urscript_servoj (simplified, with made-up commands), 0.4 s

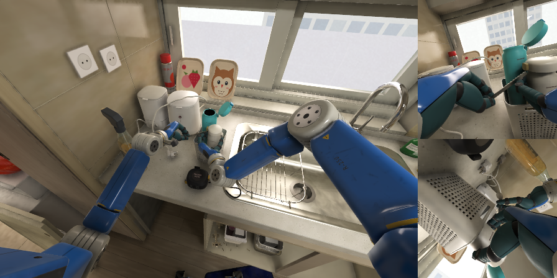R joints 84 23 -124 90 -21 -78 54, 667 -5 1077, 94 -35 -2, 35 94 -2, 53, tips 16 9 125, 20 77 125, 6 77 126. L joints 22 20 -14 92 32 -44 27, 680 118 1066, 30 -54 -79, -94 -5 -33, 0, tips 15 -40 123, 21 -52 125, 5 -52 125. Torso joints 800. Base. Head 0 45. Camera 137 22 1595, 71 -1 -71, 0 -100 1
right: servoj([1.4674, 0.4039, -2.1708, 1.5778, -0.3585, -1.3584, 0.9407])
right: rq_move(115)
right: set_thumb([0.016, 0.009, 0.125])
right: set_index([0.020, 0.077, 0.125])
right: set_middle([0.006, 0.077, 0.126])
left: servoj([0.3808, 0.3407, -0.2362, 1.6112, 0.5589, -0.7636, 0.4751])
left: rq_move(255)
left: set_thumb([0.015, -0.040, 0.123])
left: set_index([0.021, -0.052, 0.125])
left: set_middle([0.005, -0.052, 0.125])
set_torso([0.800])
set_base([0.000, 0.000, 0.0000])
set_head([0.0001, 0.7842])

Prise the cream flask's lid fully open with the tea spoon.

right: servoj([1.4662, 0.4040, -2.1648, 1.5791, -0.3605, -1.3581, 0.9507])
right: rq_move(155)
right: set_thumb([0.019, 0.044, 0.118])
right: set_index([0.020, 0.054, 0.120])
right: set_middle([0.003, 0.065, 0.123])
left: servoj([0.3780, 0.3395, -0.2410, 1.6000, 0.5780, -0.7467, 0.4627])
left: set_thumb([0.019, -0.058, 0.116])
left: set_index([0.020, -0.038, 0.119])
left: set_middle([0.005, -0.045, 0.121])
